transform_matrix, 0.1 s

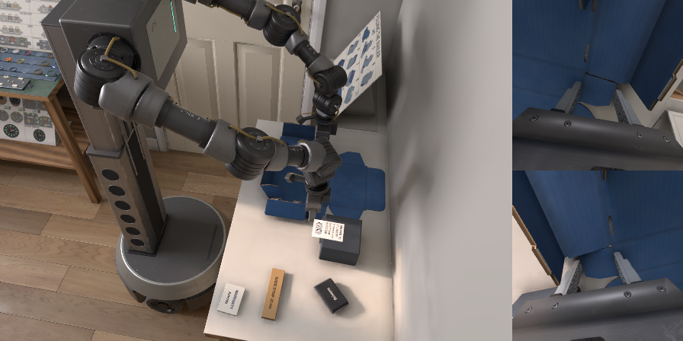R 594 -152 14, 2 6 -100, 2 100 6, 59. L 601 119 26, 2 -7 -100, 3 100 -7, 59. Base. Camera 542 -981 1156, -10 64 -76, 99 16 0
right matrix: -0.999 0.025 0.025 0.594 0.026 0.998 0.060 -0.152 -0.023 0.060 -0.998 0.014; gripper: 0.059
left matrix: -0.999 0.029 0.023 0.601 0.028 0.997 -0.071 0.119 -0.025 -0.071 -0.997 0.026; gripper: 0.059
base: 0.000 0.000 0.000

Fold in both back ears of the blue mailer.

right matrix: -0.999 0.023 0.027 0.594 0.025 0.997 0.078 -0.149 -0.025 0.079 -0.997 0.011; gripper: 0.058
left matrix: -0.999 0.029 0.025 0.601 0.027 0.996 -0.088 0.110 -0.028 -0.088 -0.996 0.042; gripper: 0.053
